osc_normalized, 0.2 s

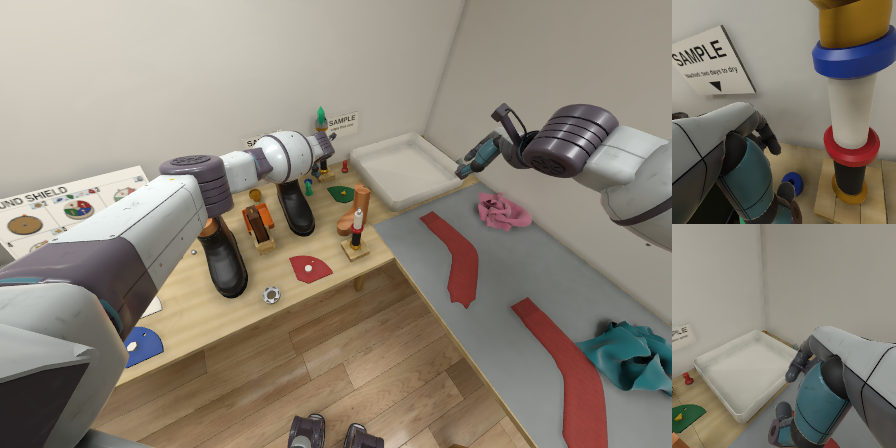R 702 -210 1119, 25 43 -87, 89 -45 4, 18, tips 24 31 133, 25 85 135, 9 55 93. L 940 307 818, 22 -5 -97, -25 -97 -1, 28, tips 24 -25 133, 24 -92 135, 8 -54 93. Base. Camera 148 15 1501, 61 12 -78, 20 -98 0

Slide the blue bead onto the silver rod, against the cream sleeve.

[0.000, 0.000, 0.000, 0.000, 0.000, 0.000, 0.69, 0.000, 0.000, 0.000, 0.000, 0.000, 0.000, 0.000, 0.000, 0.000, 0.012, 0.003, -0.163, 0.000, 0.000, 0.000, 0.54, 0.000, 0.000, 0.000, 0.000, 0.000, 0.000, 0.000, 0.000, 0.000, 0.000, 0.000, 0.000]
